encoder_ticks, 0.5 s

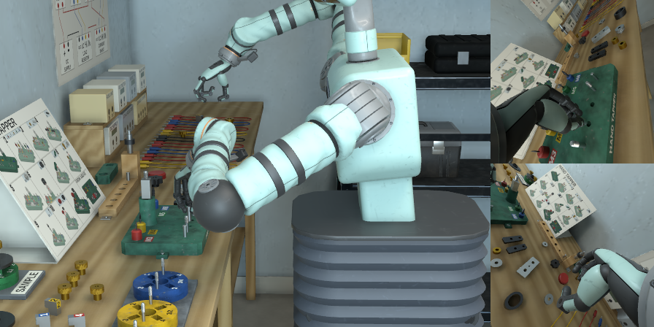R joints 37 128 -44 115 146 -39 -14, 401 -438 216, 0 2 -100, 94 34 1, 18, tips 14 18 91, 14 61 92, 5 37 62. L joints 58 41 -57 126 67 -92 76, 404 18 69, 2 -1 -100, -77 64 -2, 2, tips 14 -31 105, 20 -44 105, 5 -46 105. Torso joints 256. Base. Camera 153 1704 617, 7 -96 -26, -100 -7 -1
2466,3503,1545,3358,3709,1601,1894,18,14,18,91,14,61,92,5,37,62,2707,2515,1394,3486,2813,997,2909,2,14,-31,105,20,-44,105,5,-46,105,256,0,0,2048

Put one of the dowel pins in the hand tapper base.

2479,3510,1525,3342,3719,1585,1870,18,14,18,91,14,61,92,5,37,62,2695,2514,1390,3482,2795,1008,2901,1,14,-36,103,19,-43,105,5,-42,103,256,0,0,2048
